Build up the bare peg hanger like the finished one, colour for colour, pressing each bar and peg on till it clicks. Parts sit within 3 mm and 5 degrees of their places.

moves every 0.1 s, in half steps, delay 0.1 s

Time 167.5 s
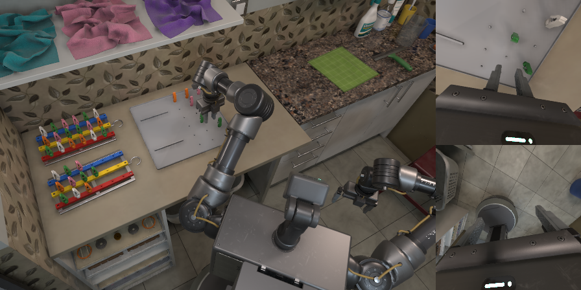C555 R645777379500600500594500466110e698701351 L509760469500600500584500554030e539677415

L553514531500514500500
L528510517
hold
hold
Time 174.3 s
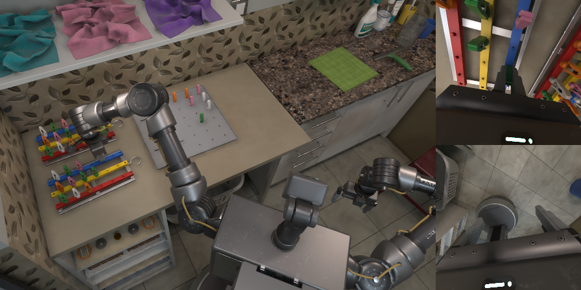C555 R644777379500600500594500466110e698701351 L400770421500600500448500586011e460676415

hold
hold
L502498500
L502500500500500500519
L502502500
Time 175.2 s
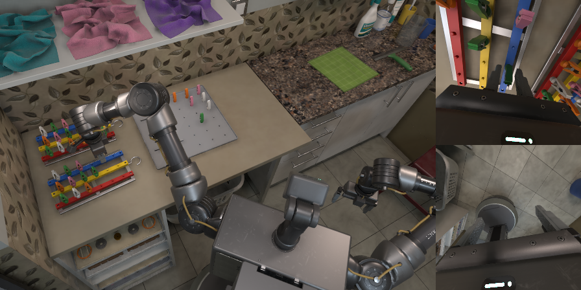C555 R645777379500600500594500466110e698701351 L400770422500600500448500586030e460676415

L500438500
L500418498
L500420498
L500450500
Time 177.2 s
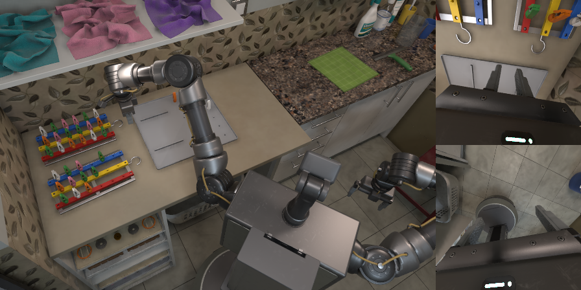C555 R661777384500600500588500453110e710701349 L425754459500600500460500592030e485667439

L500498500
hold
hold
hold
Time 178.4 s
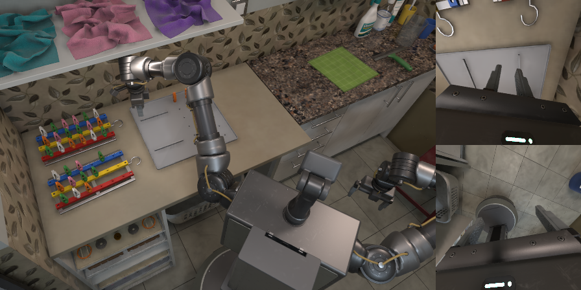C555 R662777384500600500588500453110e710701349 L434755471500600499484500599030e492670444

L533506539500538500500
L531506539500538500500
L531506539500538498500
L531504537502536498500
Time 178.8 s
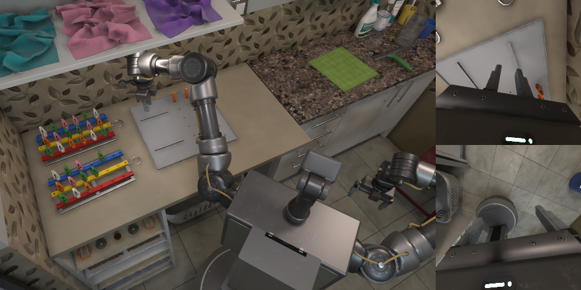C555 R662777384500600500588500453110e710701349 L441756479499600499511501599030e496673447

L531506537502536500500
L531506537500538500500
L531506537500538500500e508510508
L531506537500538500500
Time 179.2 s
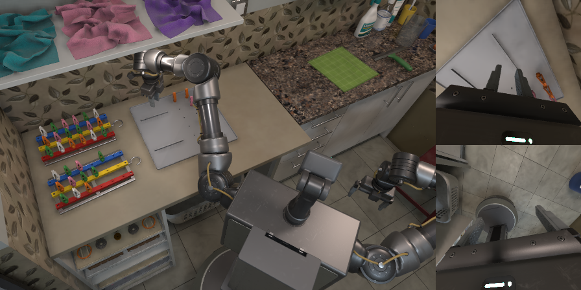C555 R662777384500600500588500453110e710701349 L447758487499600500536500593030e498676450

L531504539500536500500
L531504539500538500500
L531506539500538498500
L531506537500538498500
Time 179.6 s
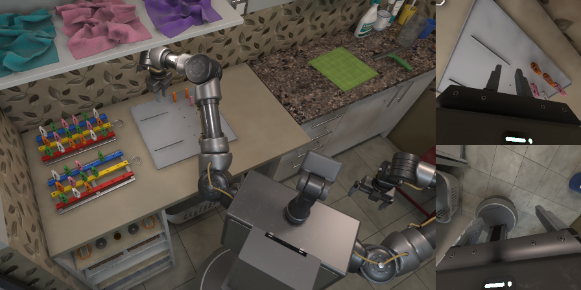C555 R662777384500600500588500453110e710701349 L453759495499600500559501580030e500679452

L531506537500536500500e502510508
L531506537502538500500e502504504
L533506539502538500500e500508506
L531506539500536500500
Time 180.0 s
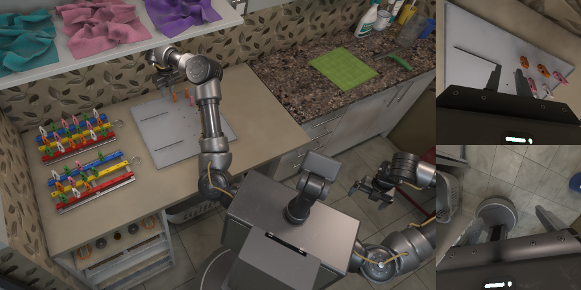C555 R662777384500600500588500453110e710701349 L460760503500600500581500559030e500681454

L529510535500526500500
L525514531500514500500
L516510518
L506504506
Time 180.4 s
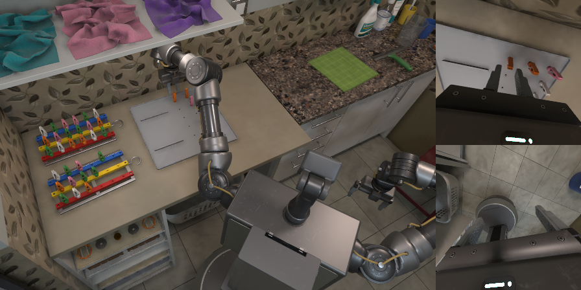C555 R662777384500600500588500453110e710701349 L465762510500600500589501546030e500685456

hold
hold
L500500500
L500506500
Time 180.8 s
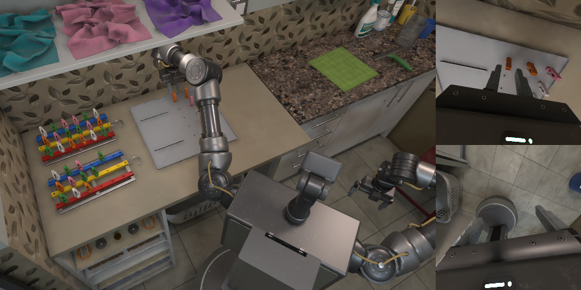C555 R662777384500600500588500453110e710701349 L466763510500600500589500546030e500686456

L500532500
L500560500
L500562502
L500542502
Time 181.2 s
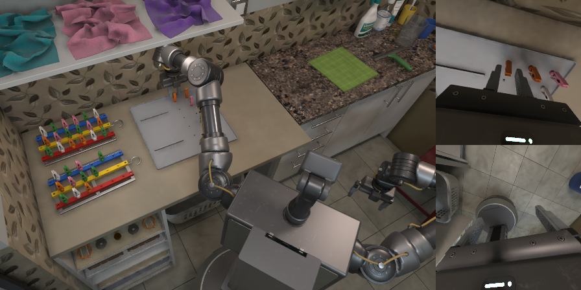C555 R662777384500600500588500453110e710701349 L466770511500600500589501546030e501689458

L500520500
L500508498
L500502498
hold
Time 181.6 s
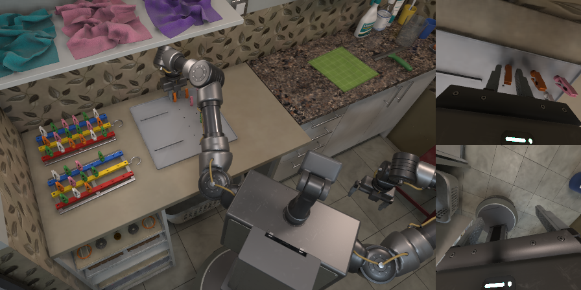C555 R662777384500600500588500453110e710701349 L466775511500600500589500546030e503693460

hold
L500500500500500500470
hold
hold
hold
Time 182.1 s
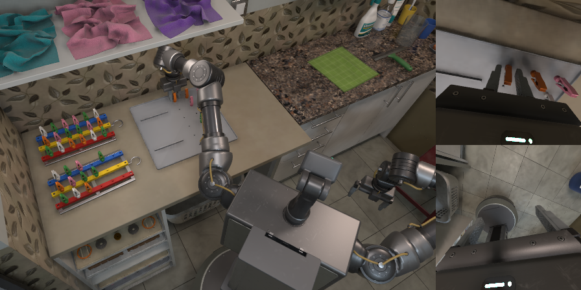C555 R662777384500600500588500453110e710701349 L466775511500600500589500546030e503693460

hold
hold
L500498500
L500490500
L498480498
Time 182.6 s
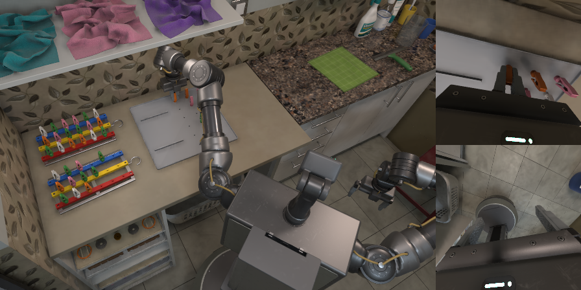C555 R662777384500600500588500453110e710701349 L466775511500600500589500546011e503693460

L492472486
L485470468500498500500
L472478441500486498500e514466484
L458488421500474500500e514464484
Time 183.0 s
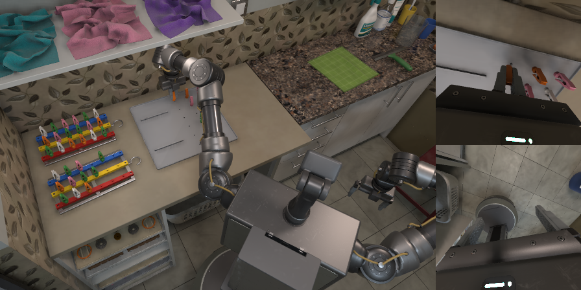C555 R662777384500600500588500453110e710701349 L464770508500600500589500546011e503689459

L452494409500464500500
L452496409500462500500
L450496407498460500500
L450496407498460500500
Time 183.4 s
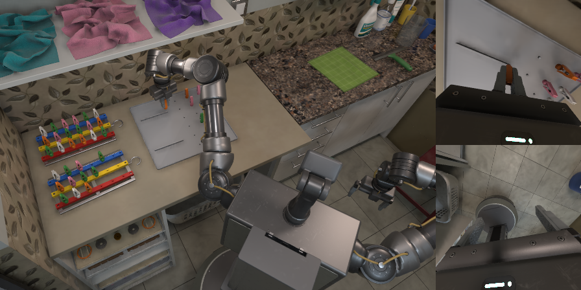C555 R662777384500600500588500453110e710701349 L456768491500600501576499565011e506683456

L450496407498460500500
L452496407498460500500e478482485
L452496407500460500500e472480483
L450496407500462500500e468482483
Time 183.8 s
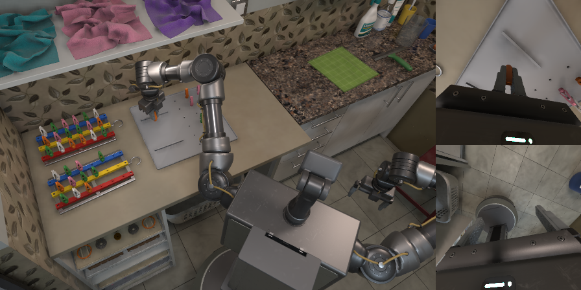C555 R662777384500600500588500453110e710701349 L446768472500600500555500583011e503680453

L450494407498462500500
L450496409498460500500
L450496407498460500500
L450496407500460502500
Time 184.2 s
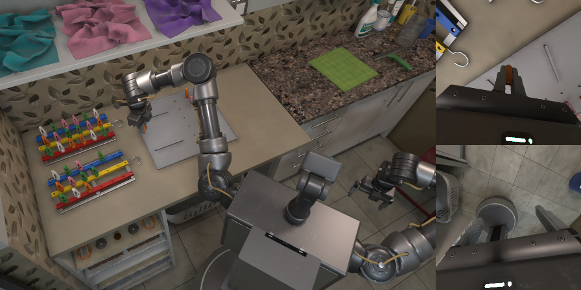C555 R662777384500600500588500453110e710701349 L436767453500600500531500595011e496676450

L452494409500460502500
L452496409500460500500e443488471
L452496409498462500500e439488466
L450496407498462500500
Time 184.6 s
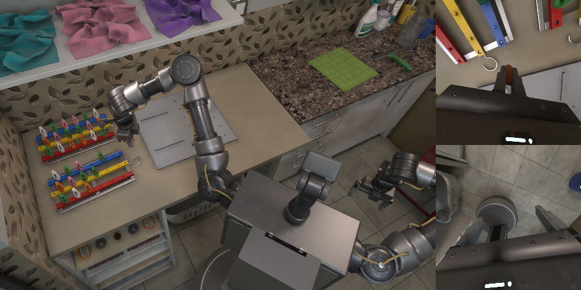C555 R662777384500600500588500453110e710701349 L428766437500600501507499600011e485674445

L450496405498460500500
L452496409500460500500
L450496407500460500500
L450496409500462500500
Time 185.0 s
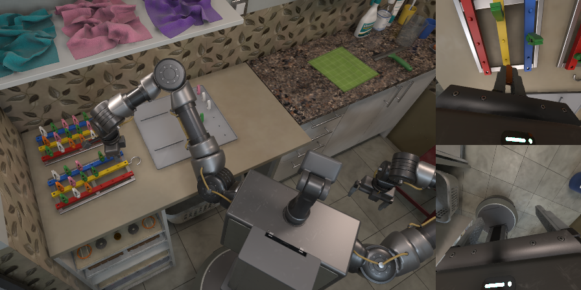C555 R662777384500600500588500453110e710701349 L418765418500600500479500598011e472673437

L452496411498462500500
L456498417498466502500
L468510439500478502500
L481518461e464528491
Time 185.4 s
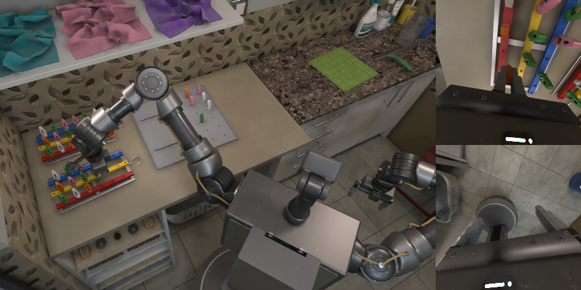C555 R662777384500600500588500453110e710701349 L408764397500600500451500587011e459673427

L490516484e478528505
L496506494498500500500
hold
hold
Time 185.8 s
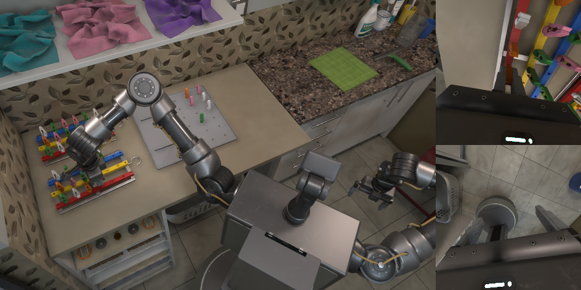C555 R662777384500600500588500453110e710701349 L405767392500600500448500585011e454677426

hold
hold
L500506502
L500510500
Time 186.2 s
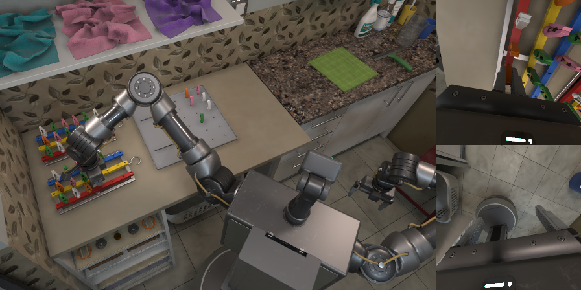C555 R662777384500600500588500453110e710701349 L405767392500600500448500585011e454677426

L500520500
L500526500
L500532500
L500536502
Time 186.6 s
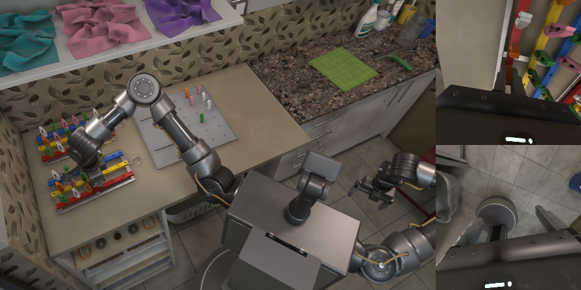C555 R662777384500600500588500453110e710701349 L405769392500600500448500585011e454679426

L500536502
L500526502
L500512502
L500498502
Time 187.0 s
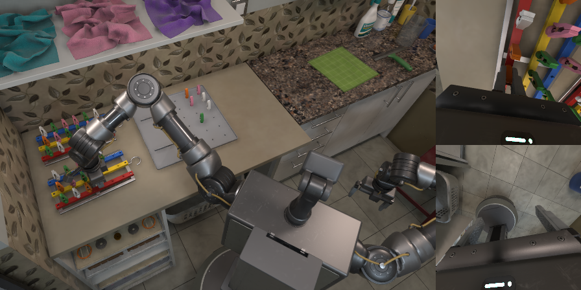C555 R662778384500600500588500453110e710701349 L405770392499600500448500585011e453680427

L500494502
hold
hold
hold
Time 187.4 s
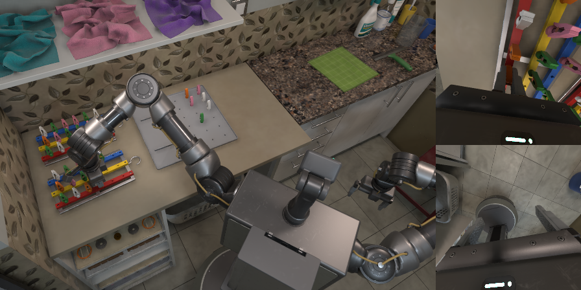C555 R661777384500600500588500453110e710701349 L405770392500600500448500585011e453679427

hold
L502500498
L502502500500500500519
hold
hold
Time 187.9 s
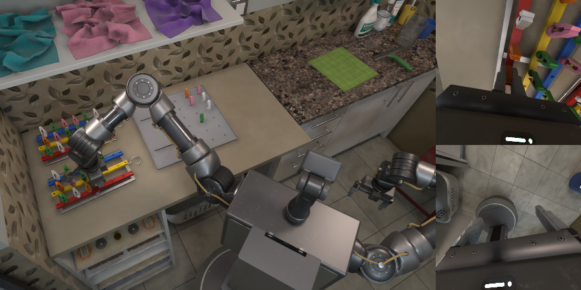C555 R662777384500600500588500453110e710701349 L405770392500600500448500585011e453679427

hold
hold
hold
L498496498
L500470498
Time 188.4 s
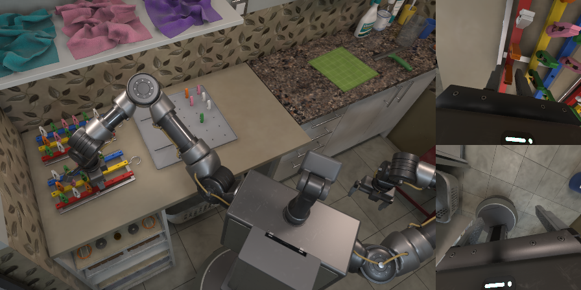C555 R662777384500600500588500453110e710701349 L405770393500600500448500585030e453679427

L500442500
L504428504
L510434512500502500500
L525458535500506500500
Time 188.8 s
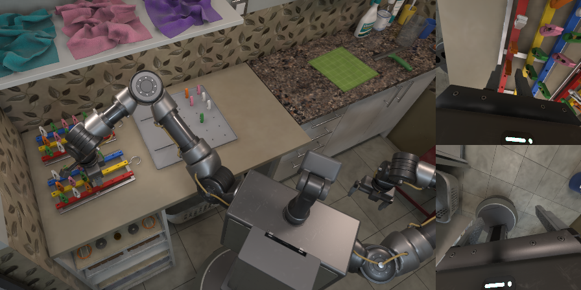C555 R662777384500600500588500453110e710701349 L405761393500600500448500585030e457674425

L540482561500514500500
L556498581500524500500
L564502596500532500500e577500556
L567504598500536500500
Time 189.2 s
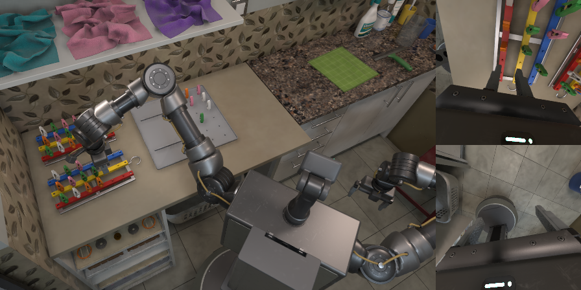C555 R662777384500600500588500453110e710701349 L412756403500600500456500590030e467672432

L567504598500538498500
L567504598502538498500
L567504598502538498500e583494528
L567504598502536500500e584484514
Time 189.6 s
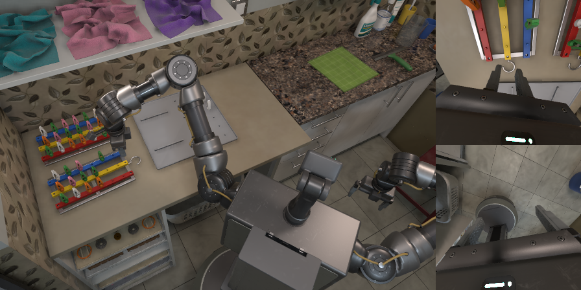C555 R662777384500600500588500453110e710701349 L426757423500600500481500598030e484673443

L568502596500536500500e580490512
L567502598500538500500
L565504598500538500500
L565504600502538500500
